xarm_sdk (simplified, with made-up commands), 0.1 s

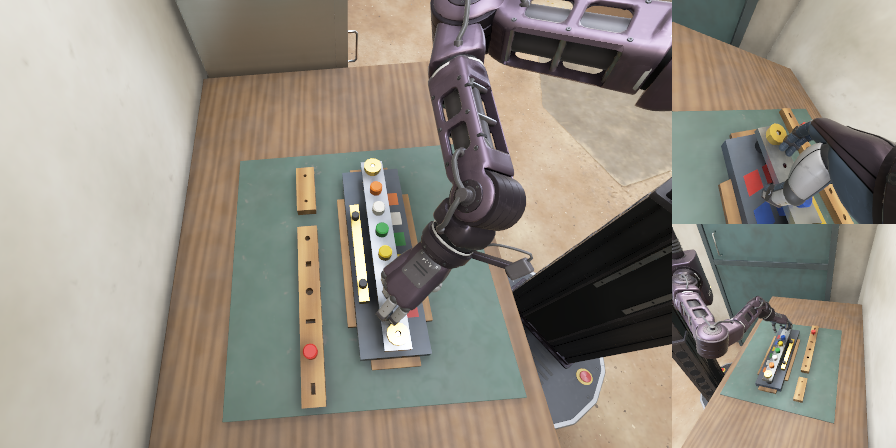R 425 -226 82, 0 1 -100, 100 6 0, 46, tips 13 10 105, 18 68 105, 5 69 105, -8 34 55, -18 33 50. Base. Camera 574 -166 599, -24 -40 -89, -82 56 -3
arm.set_servo_cartesian([424.6, -225.8, 82.1, 179.9, -0.4, 93.3])
arm.set_gripper_position(487)
arm.move_thumb(12.6, 10.0, 104.7)
arm.move_index(18.2, 68.4, 105.2)
arm.move_middle(5.1, 69.2, 105.1)
arm.move_ring(-8.1, 34.1, 55.2)
arm.move_little(-17.9, 33.1, 50.4)
base.move(0.0, 0.0, 0.0)

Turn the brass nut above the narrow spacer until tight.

arm.set_servo_cartesian([410.4, -208.7, 81.9, 180.1, -0.5, 93.6])
arm.set_gripper_position(459)
arm.move_thumb(12.9, 9.3, 104.7)
arm.move_index(19.4, 63.2, 105.1)
arm.move_middle(5.1, 69.0, 105.1)
arm.move_ring(-8.1, 33.8, 54.5)
arm.move_little(-17.7, 33.2, 50.5)
base.move(0.0, 0.2, 0.0)
